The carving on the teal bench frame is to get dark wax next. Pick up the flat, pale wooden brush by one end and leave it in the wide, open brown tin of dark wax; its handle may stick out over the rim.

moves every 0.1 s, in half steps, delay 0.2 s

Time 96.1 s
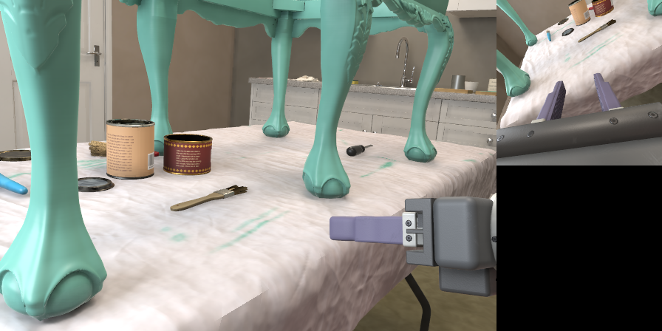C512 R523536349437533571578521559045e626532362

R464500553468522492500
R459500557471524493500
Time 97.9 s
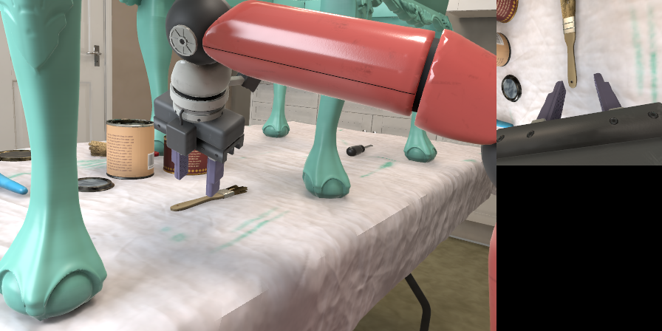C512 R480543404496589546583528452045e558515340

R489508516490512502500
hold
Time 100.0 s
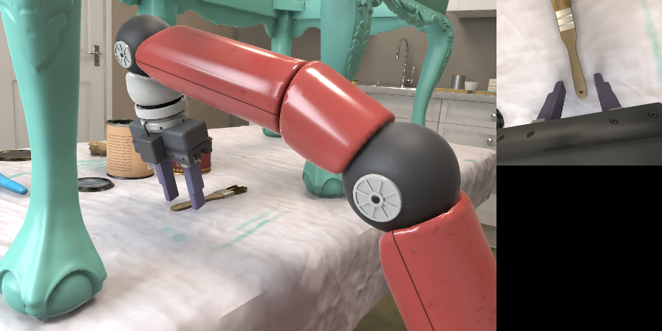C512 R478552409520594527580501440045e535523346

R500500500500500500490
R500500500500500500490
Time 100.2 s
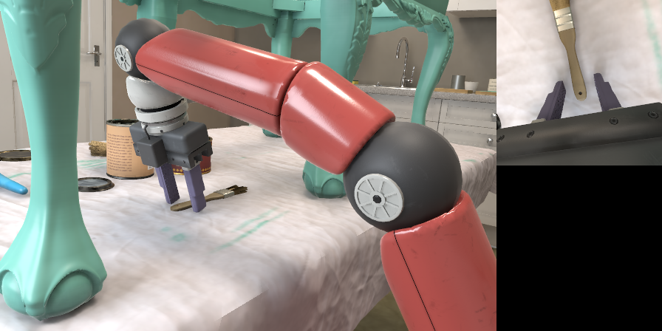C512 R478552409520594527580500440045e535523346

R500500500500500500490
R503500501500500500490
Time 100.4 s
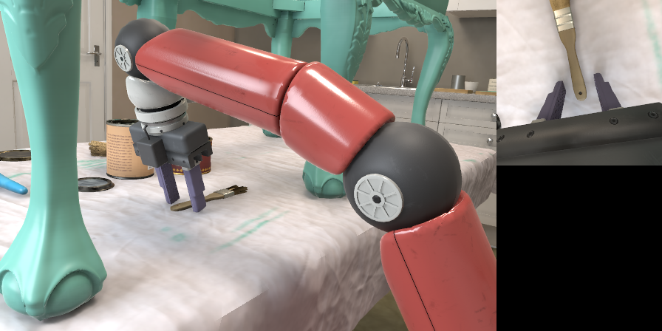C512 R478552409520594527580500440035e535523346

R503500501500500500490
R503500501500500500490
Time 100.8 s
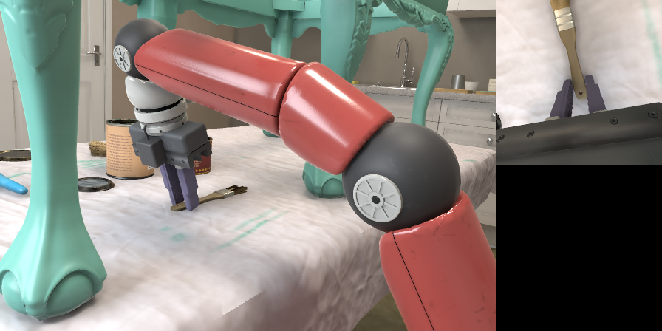C512 R478552409520594527580500440018e535523346

R503500501498500501491
R501500502498500501491
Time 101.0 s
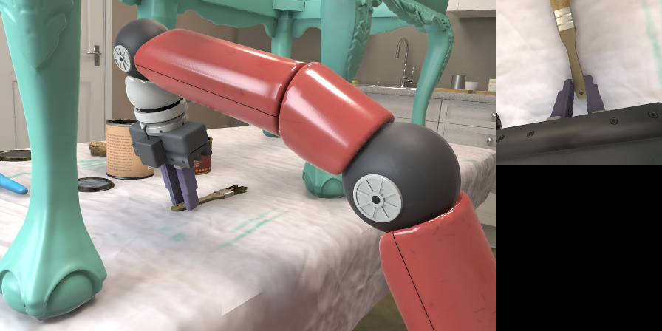C512 R478552409521594527580500440018e535523346

hold
hold
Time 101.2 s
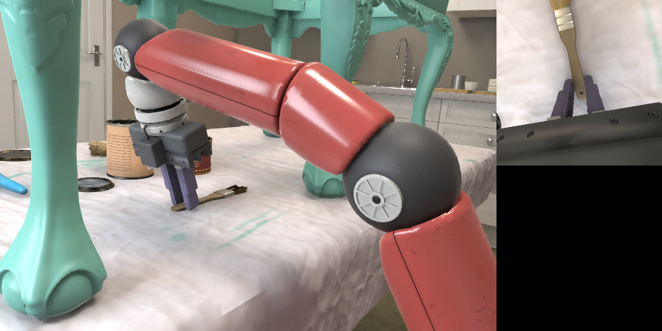C512 R478552409520594527580500440018e534523346

hold
hold
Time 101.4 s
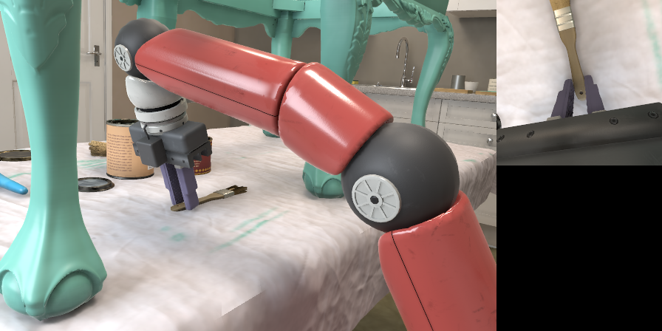C512 R478552409520594526580500440018e534523346

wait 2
R501488502503500503500
R497476508505500507500
R486460523508498514500
R475452539514496522500
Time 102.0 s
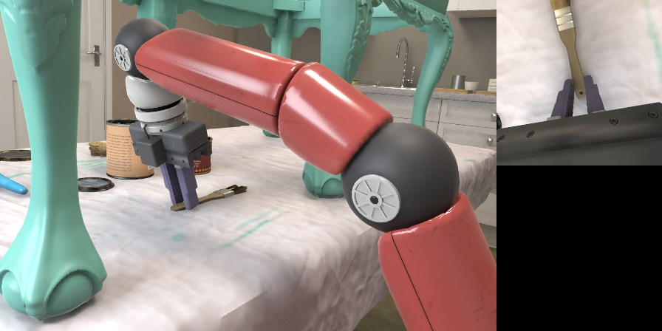C512 R478551409519594528580501440018e535523346

R469450548519496529500
R467452554522494532500e503498503
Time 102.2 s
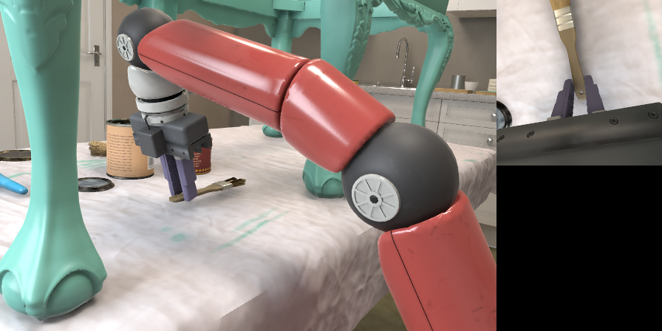C512 R477548411516594530580506440018e534523347

R466456556521492534500
R465458554520492535500
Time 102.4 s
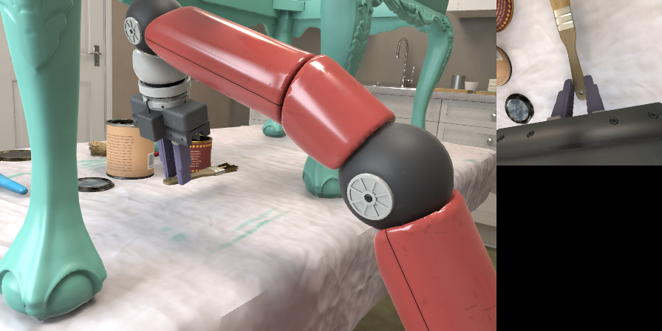C512 R472542417503593538579521443018e534523348

R467460556518490536500
R468462553517490534500
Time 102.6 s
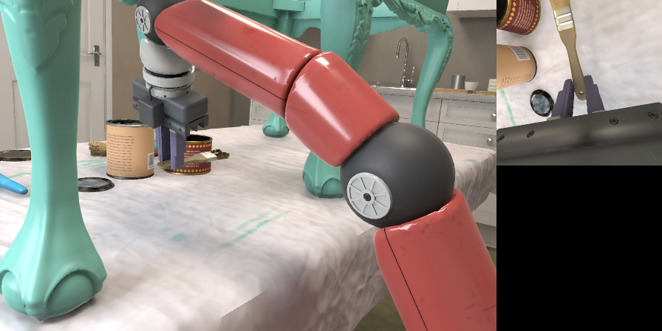C512 R468537423490589544578535447018e536523349

R472462551513490536500
R474464551511488536500
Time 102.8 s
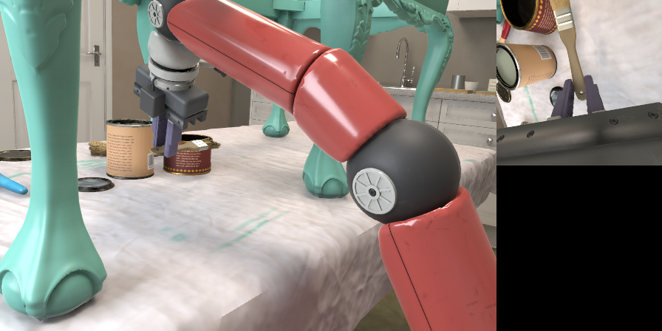C512 R465533429478584549574547452018e538522350

R480464545506486539500
R486466539501486537500
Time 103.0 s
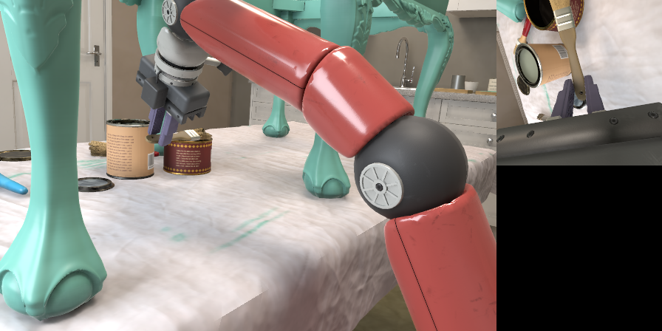C512 R461529434466579551569558457018e540521352

R495472528496490532500
R502480519492492527500
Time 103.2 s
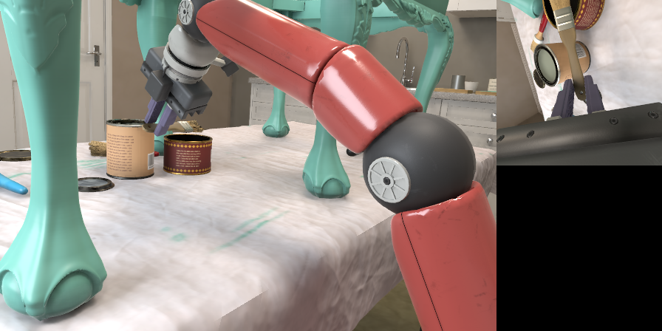C512 R459526439453572551563568461018e543521354

R504486509493494518500
R504492505493496509500
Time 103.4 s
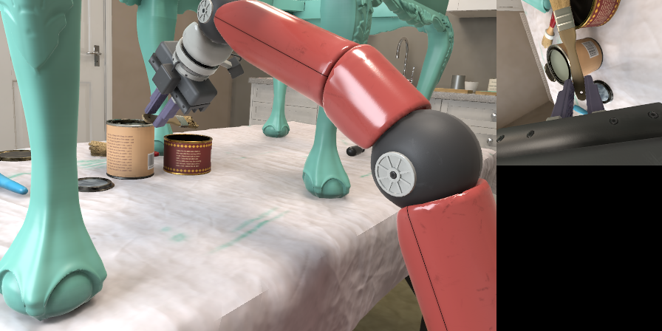C512 R459523442444568548556573462018e545520355

hold
hold
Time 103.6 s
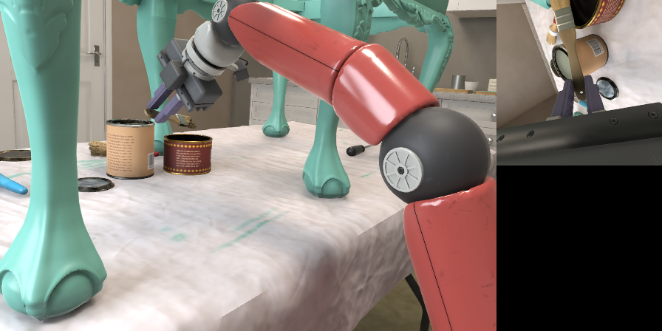C512 R459522443439565544553576461018e546520356

R505504507497500503500
R508510514493502505500
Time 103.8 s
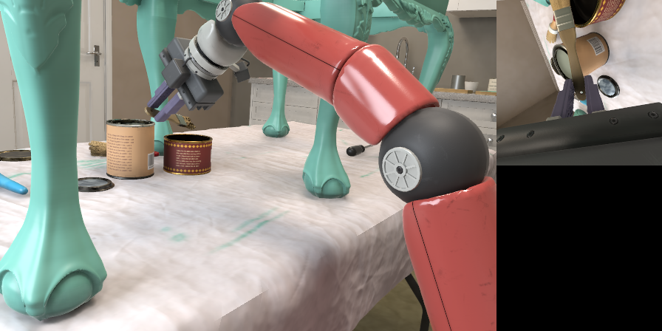C512 R459522443438566543552575460018e546520356

R511516519489502505500
R510518518485500506500
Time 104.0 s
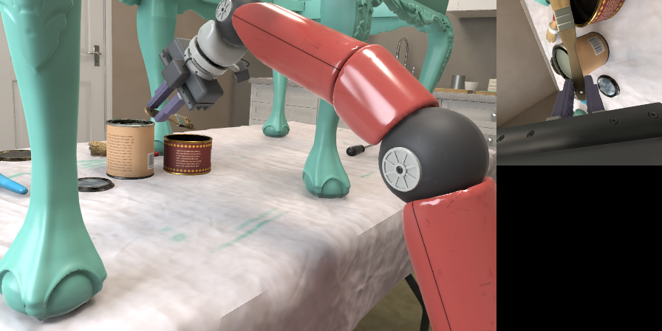C512 R460523444437565542551576459018e546520357

R510516518485500506500
R509512516487500506500
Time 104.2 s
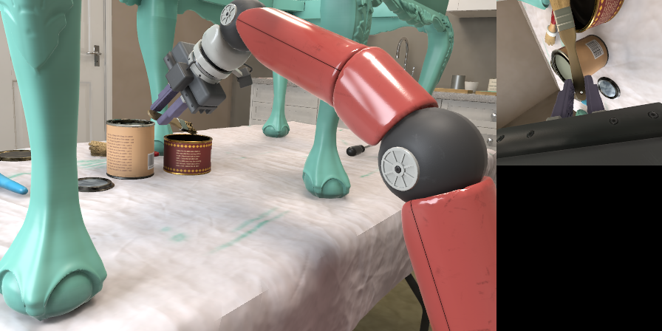C512 R460525446437566540550574455018e546521359

R508510514491500504500
R507510510493500503500
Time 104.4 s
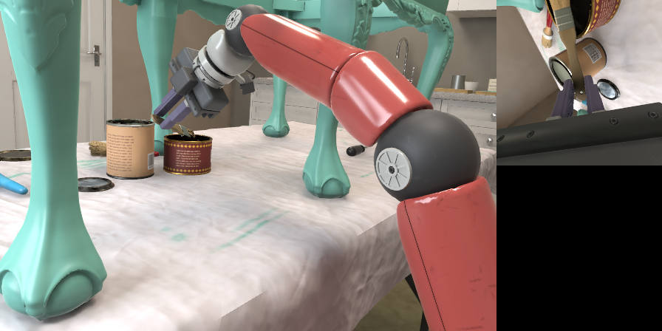C512 R461526448435567536548573451018e545521361

R505506507494500502500
R503502503
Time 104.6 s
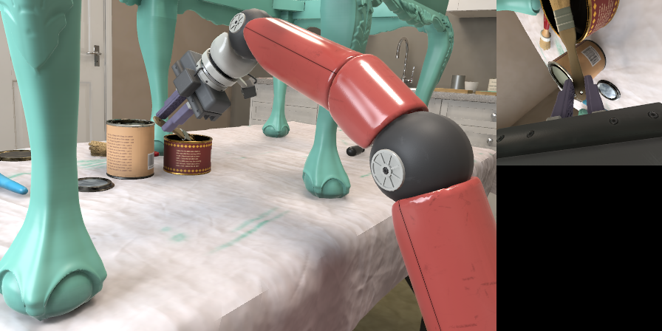C512 R462528449434567534547572449018e545522362

R503498501498500501500
R502498499
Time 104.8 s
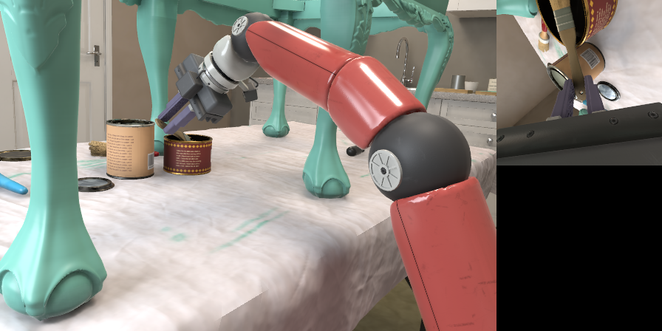C512 R462529450434567533547571448018e545522363

hold
hold
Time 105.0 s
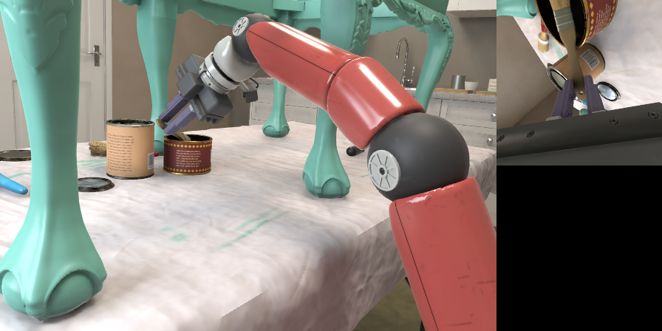C512 R462528450434567532547571447018e545522363

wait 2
R501498497
hold
R501496497
hold
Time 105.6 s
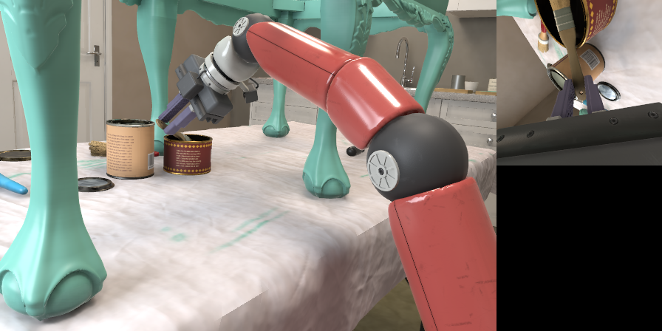C512 R462529450434567532547571447018e545522363

hold
hold
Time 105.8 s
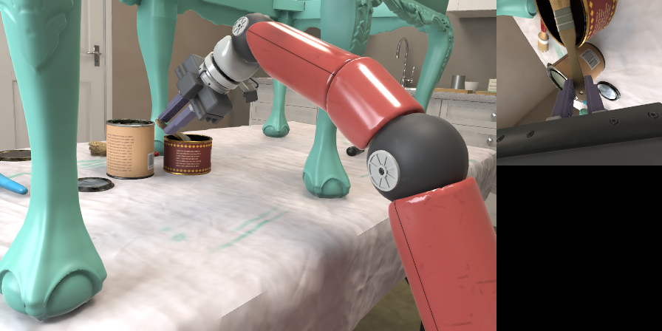C512 R462528450434567532547571447018e545522363

R501498497500500500527
hold
hold
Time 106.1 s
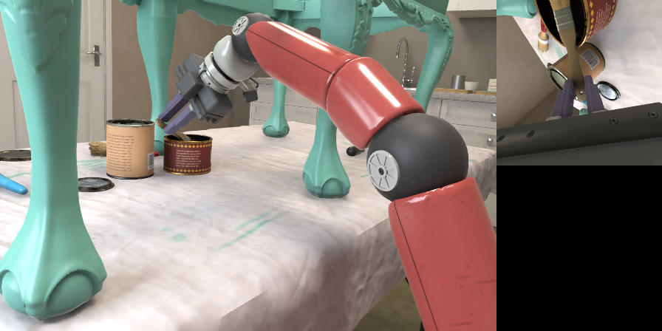C512 R462528450434567532547571447021e545522363

R502498499
hold
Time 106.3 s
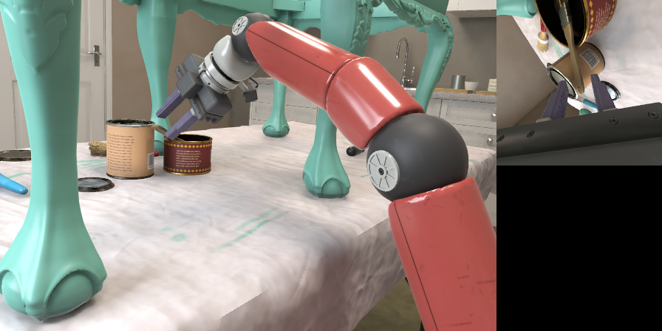C512 R462528450434568532547571447045e545522363

hold
R506496498
R510492493
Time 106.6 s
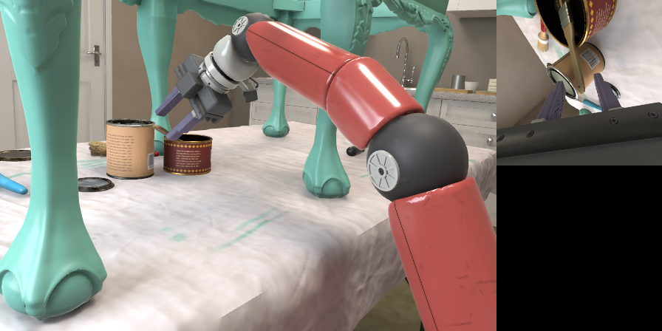C512 R462528450434568532547571447045e545522363

R525488478501500502500
R544490455502498504500
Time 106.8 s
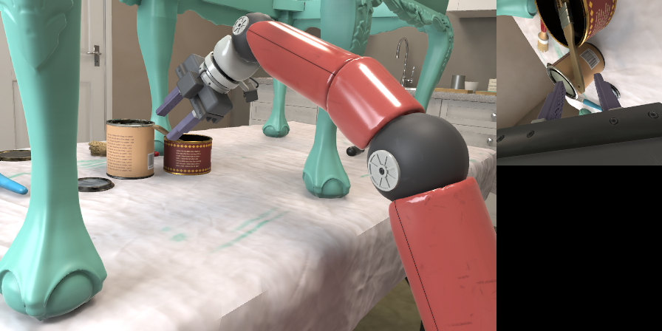C512 R463528450434568532547571447045e545522363

R559498435501498508535
R562518421501498508500
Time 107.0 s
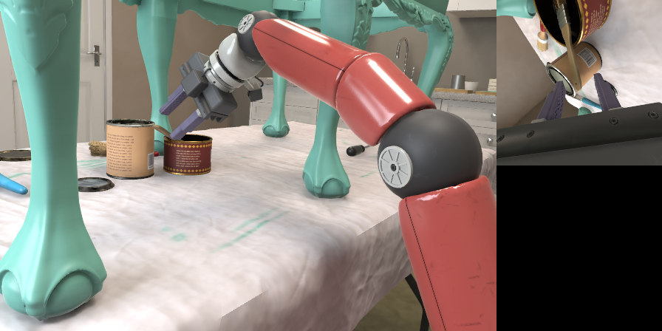C512 R467527446433566532546572448045e551519358

R555532420501498508500
R545536428501498508500
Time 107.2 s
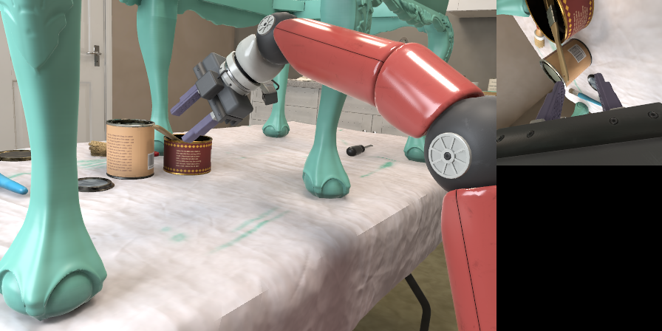C512 R473529438430564532544574448061e562515350

R533530446501498506500
R522520464
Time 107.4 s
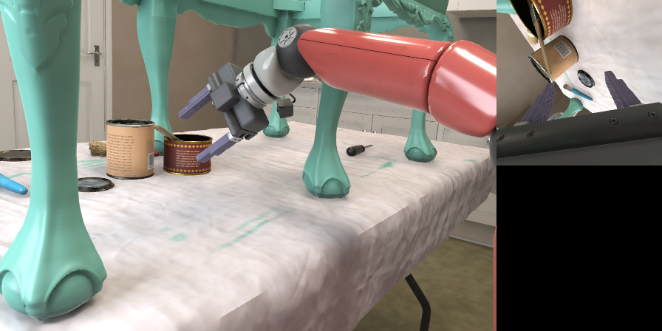C512 R478532430428561532541576449080e573513344

R512512482
R506506493498500501500
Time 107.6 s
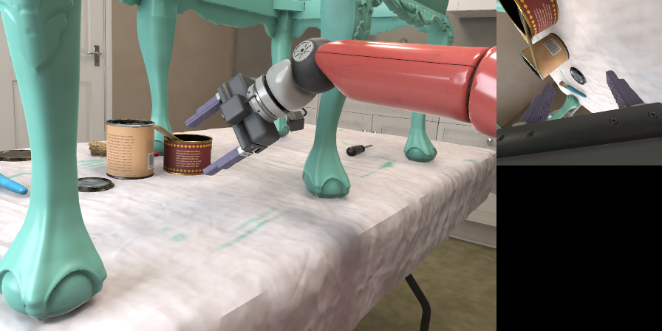C512 R481535426427560532541576450080e578513341

hold
R500500500500500500500
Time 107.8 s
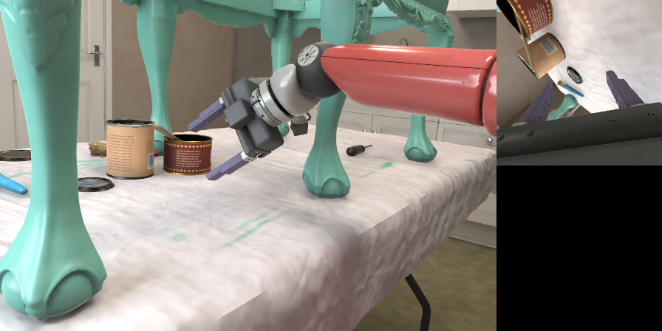C512 R481535425427560532540576449080e580513340

R500498500
hold
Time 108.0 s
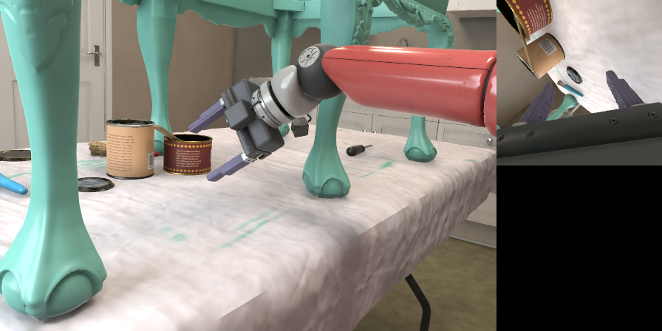C512 R481536425427560532540576449080e580513340

hold
hold
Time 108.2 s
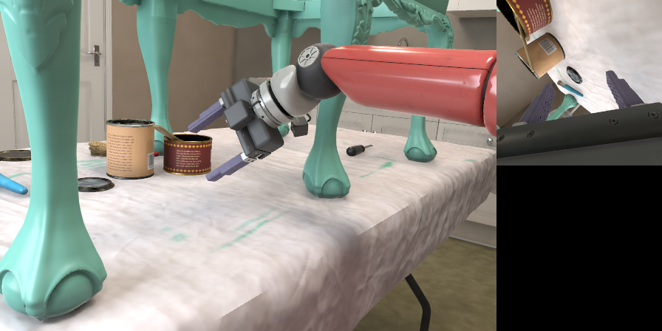C512 R481535425427560532540576450080e580513340

R501500502
hold
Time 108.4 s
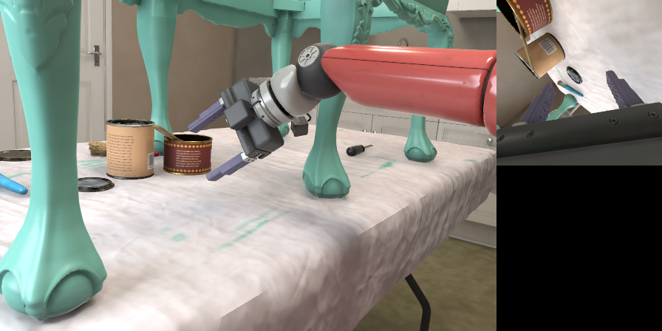C512 R481535425427560532540576449080e580513340

R501500502
hold
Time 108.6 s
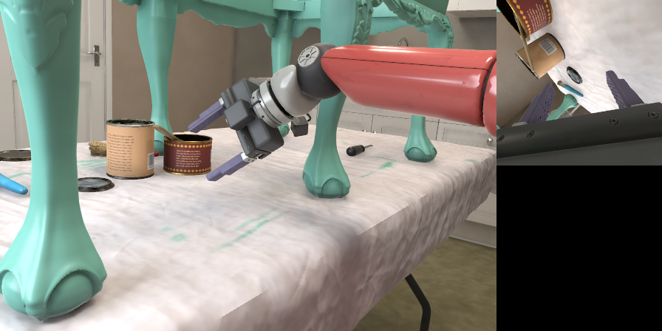C512 R481536425427560532540576449080e580513340

hold
hold
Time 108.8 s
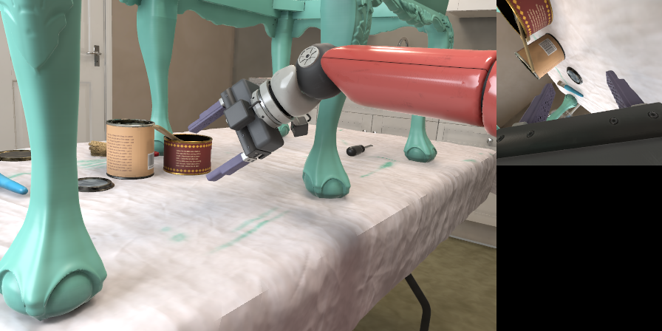C512 R481536425427560532540576449080e579513340

done
